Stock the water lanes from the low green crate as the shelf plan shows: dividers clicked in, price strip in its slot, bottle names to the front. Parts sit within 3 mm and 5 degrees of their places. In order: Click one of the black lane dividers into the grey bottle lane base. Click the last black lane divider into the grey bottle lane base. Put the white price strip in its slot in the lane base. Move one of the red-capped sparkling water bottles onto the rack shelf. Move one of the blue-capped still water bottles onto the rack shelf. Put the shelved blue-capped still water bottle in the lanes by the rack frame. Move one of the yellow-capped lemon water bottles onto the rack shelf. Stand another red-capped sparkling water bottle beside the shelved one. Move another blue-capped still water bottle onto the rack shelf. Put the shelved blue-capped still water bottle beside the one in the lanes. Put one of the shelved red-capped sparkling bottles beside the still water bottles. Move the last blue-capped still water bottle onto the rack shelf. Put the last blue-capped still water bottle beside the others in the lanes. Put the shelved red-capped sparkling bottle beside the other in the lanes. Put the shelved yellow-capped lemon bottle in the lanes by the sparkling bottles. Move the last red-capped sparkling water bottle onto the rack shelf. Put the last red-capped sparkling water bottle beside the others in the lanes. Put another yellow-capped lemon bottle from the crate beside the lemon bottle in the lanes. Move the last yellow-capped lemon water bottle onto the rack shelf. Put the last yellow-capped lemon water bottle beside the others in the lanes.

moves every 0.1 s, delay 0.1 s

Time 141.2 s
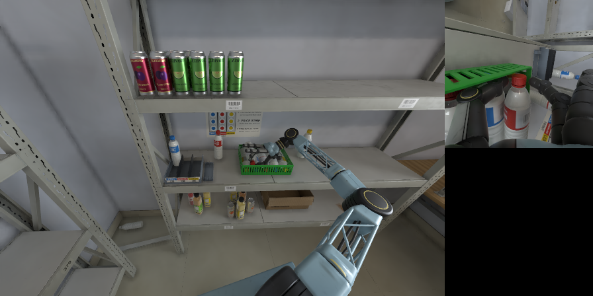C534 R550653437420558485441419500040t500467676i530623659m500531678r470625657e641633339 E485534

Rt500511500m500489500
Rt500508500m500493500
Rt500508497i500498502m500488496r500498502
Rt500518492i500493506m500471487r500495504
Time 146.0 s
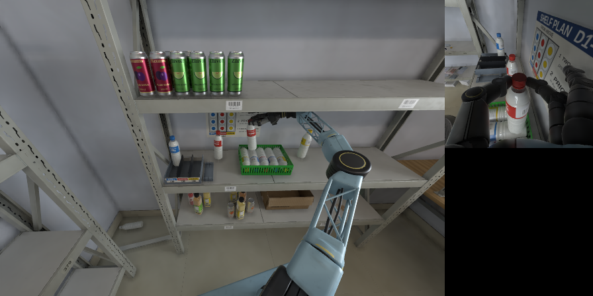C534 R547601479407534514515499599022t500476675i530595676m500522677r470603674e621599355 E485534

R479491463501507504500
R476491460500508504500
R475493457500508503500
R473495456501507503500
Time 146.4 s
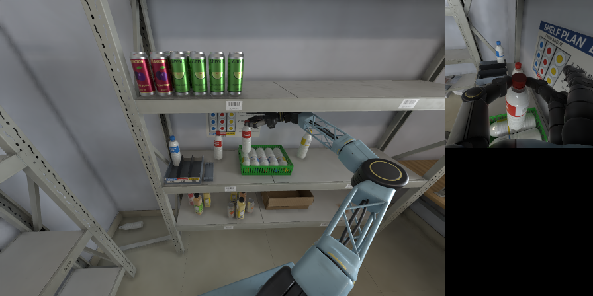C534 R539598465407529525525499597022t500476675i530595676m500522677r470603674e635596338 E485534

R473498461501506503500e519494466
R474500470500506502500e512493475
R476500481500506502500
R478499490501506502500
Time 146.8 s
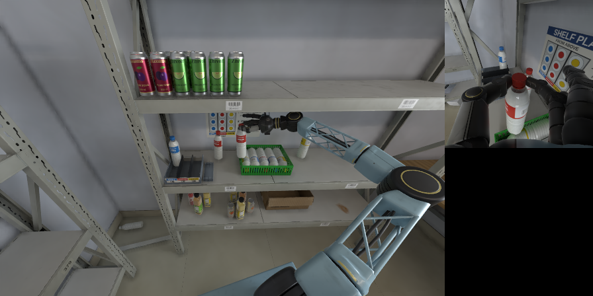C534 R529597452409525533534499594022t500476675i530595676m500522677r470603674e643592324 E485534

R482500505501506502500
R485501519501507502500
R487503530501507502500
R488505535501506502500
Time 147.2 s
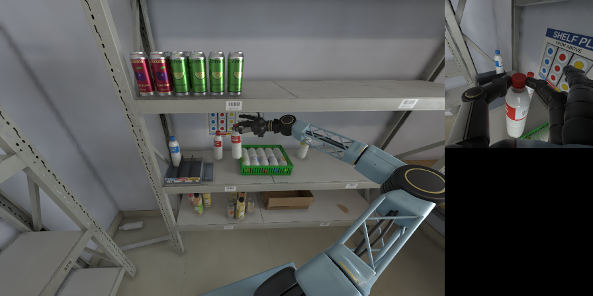C534 R520598452412522543544499590022t500476675i530595676m500522677r470603674e642589324 E485534

R491507539501506502500
R492510541501506501500
R494513539501506501500
R494516534501505501500
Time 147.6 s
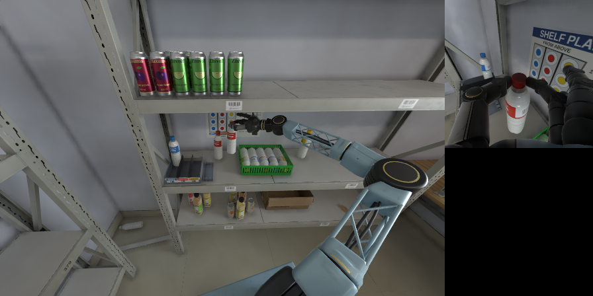C534 R516601468415519550551499586022t500476675i530595676m500522677r470603674e636591335 E485534

R496519526501504501500
R497521518
R499523512500502500500
R499524508500502500500
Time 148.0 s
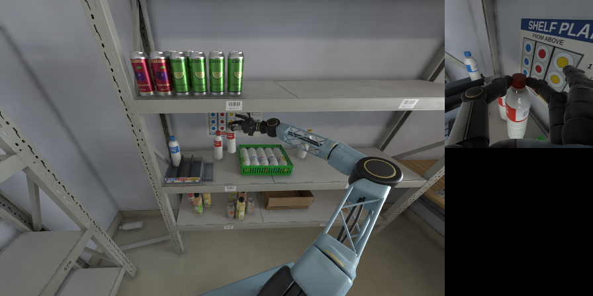C534 R514608479418518554555499584022t500476675i530595676m500522677r470603674e632598343 E485534

R498522504
R499520501
R500516499
R501514499
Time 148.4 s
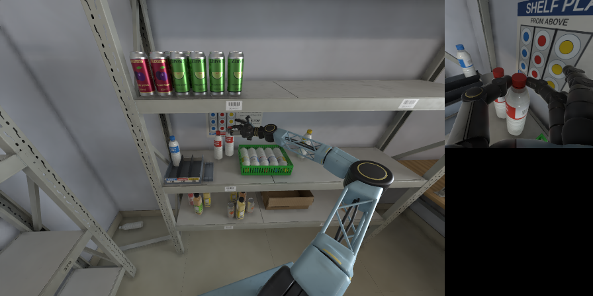C534 R513618482418517555556499583022t500476675i530595676m500522677r470603674e632604346 E485534

R501509499
R500506499
R500504499
R500505500t500522491m500466484r500504498
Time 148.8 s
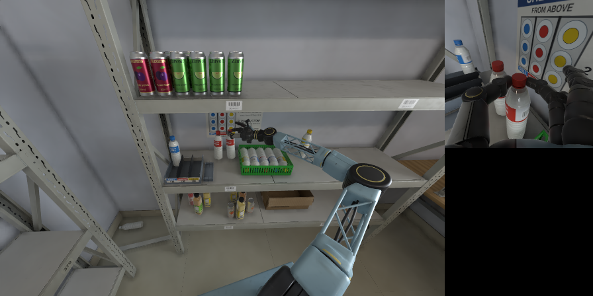C534 R514622482419517555556499583022t500476675i530595676m500522677r470603674e633607346 E485534

Rt500508497m500487496r500502499
Rt500499500m500500501r500499500
Rm500501500r500498501
R499504500
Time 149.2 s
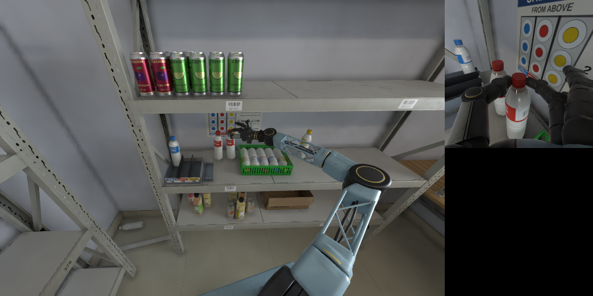C534 R514623482419517556556499583025t500475675i530595676m500523678r470604673e633608346 E485534

Rt500499500m500500499r500497502
Rt500497500i500504498m500502500r500501500
Rt500492500i500512494m500506500r500509494
Rt500490500i500517491m500508500r500515490
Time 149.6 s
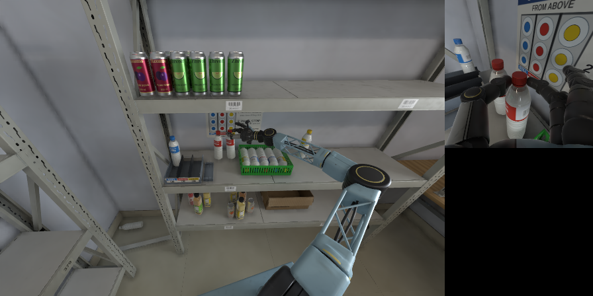C534 R514624482419517555556499583028t500474675i530595676m500525678r470602674e633608346 E485534

Rt500493500i500516490m500506500r500512492
Rt500497500i500515489r500516488
Ri500513490r500510492
Ri500511492r500509492
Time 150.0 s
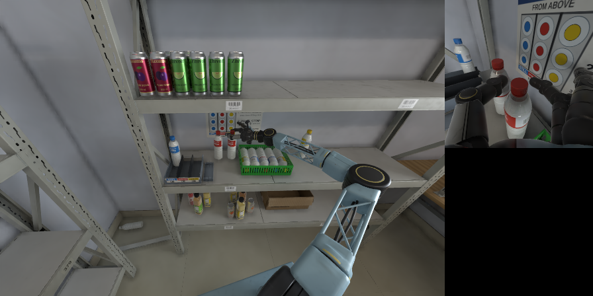C534 R514624482419518555556499583043t500466676i530613666m500532678r470615665e633608346 E485534

Rr500505495
Ri500502498
Ri500501499
hold
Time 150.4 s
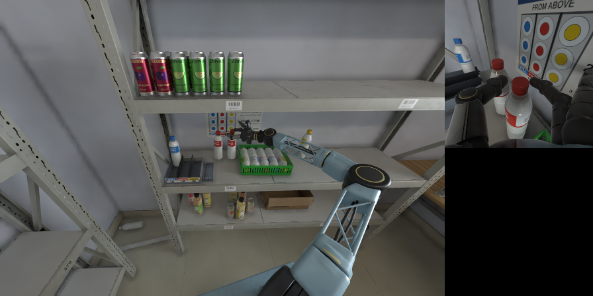C534 R514624482419518555556499583043t500466676i530623659m500532678r470623658e633608346 E485534

Ri500504496
Ri500503497
hold
Ri500503497
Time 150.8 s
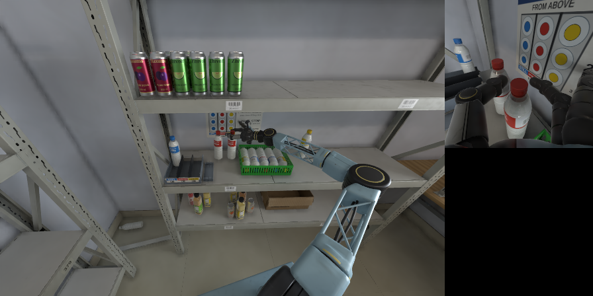C534 R514624482419518555556499583043t500466676i530623659m500532678r470624657e633608346 E485534

hold
hold
R503481498498500496500e497480497
R507464496495499492500t500501500i500503498m500499500e493458493
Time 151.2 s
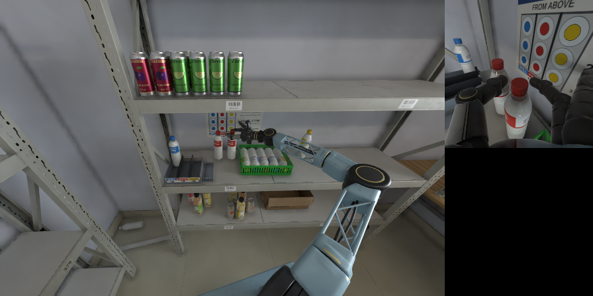C534 R514624482419518555556499583043t500466676i530622659m500532678r470624657e633608346 E485534

R511462492497496489500e492456492
R513478489500492488500t500507499i500501499m500490498r500498502e495472493
R515496489503489489500t500501500i500501499m500499500r500501500e501496497
R514505487506486490500t500502500m500497500
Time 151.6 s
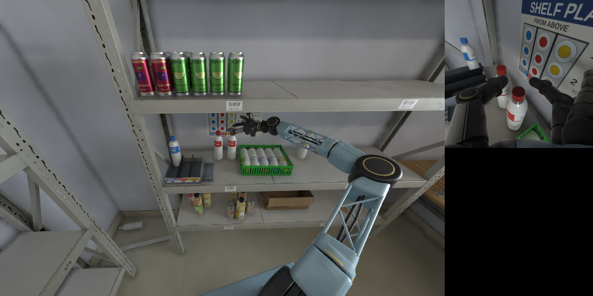C534 R518612479419530550551495586040t500467675i530624658m500530678r470624657e631594343 E485534

R514511487507484490500t500510498i500495504m500486497r500496504
R514513488508484491500t500500501i500501499m500501501r500499500
R513511488508484491500i500501499
R512512488507484491500r500502498
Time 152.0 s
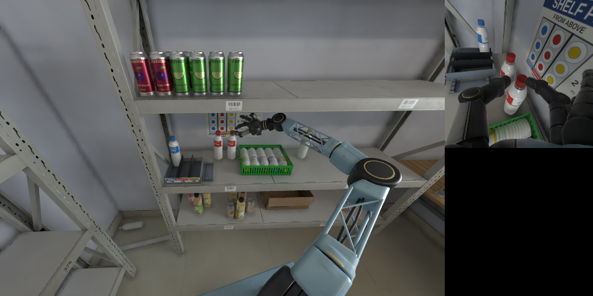C534 R523615473415538537532480593024t500473675i530622659m500521676r470623659e632599344 E485534

R511510488507484491500r500505496
R511510488507484491500t500499500r500505496
R511510489507484490500r500504496
R511510489507484490500r500501499e493504509
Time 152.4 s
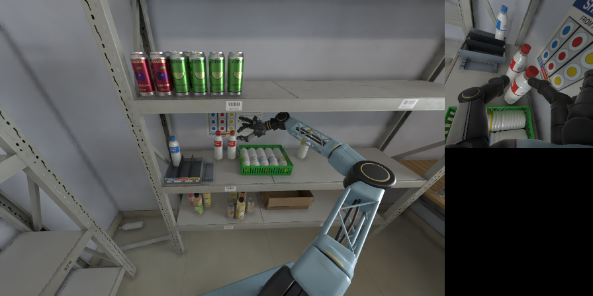C534 R528620468414545525511469594036t500469676i530624657m500529678r470623659e632603346 E485534

R510509489507484491500r500501499
R510509490507484491500r500503497
R510508490508484490500r500503497
R510509489507484490500
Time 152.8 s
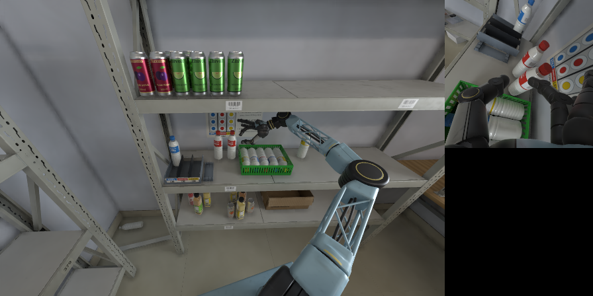C534 R533624463417555510483458589037t500469676i530624657m500529678r470623659e629604349 E485534

R510509489507484490500r500503497
R509509490507484491500
R509508489507484491500
R510509489507485490500e494496505
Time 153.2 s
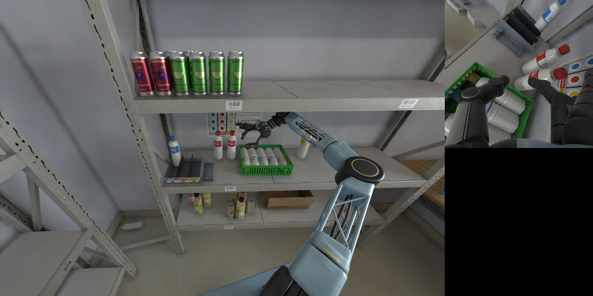C534 R538628458424565499458453578037t500469676i530624657m500529678r470622659e626602351 E485534

R510509489508485490500
R509509489508484490500
R510509489507484490500
R510508489507485490500
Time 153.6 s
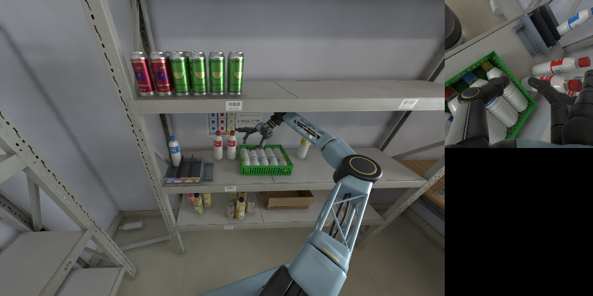C534 R542632454433574492439452563037t500469676i530624657m500529678r470622659e625600352 E485534

R510508488507485491500
R511509488507485491500
R511510488507485490500e500495498
R511510487507484490500
